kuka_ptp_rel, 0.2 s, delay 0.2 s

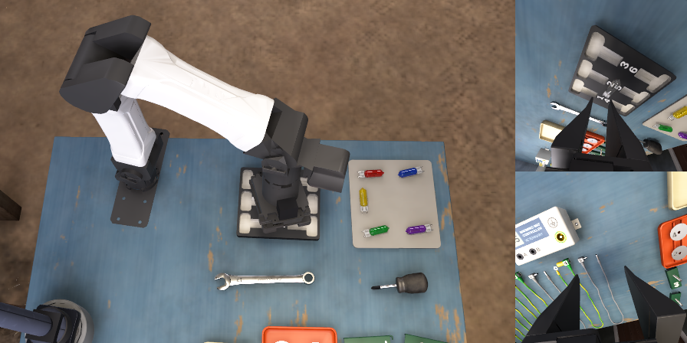R joints 0 26 75 81 90 1, 397 -296 115, -2 0 -100, 1 100 0, 75. L joints 6 0 119 59 75 -61, 312 267 56, 2 -26 -97, 93 37 -8, 27. Camera 346 -56 989, -7 37 -93, 99 16 -1

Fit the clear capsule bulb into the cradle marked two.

L: PTP_REL {A1 -0.17, A2 0.05, A3 -0.36, A4 0.70, A5 2.56, A6 18.93}
L: GRIP(26.2)
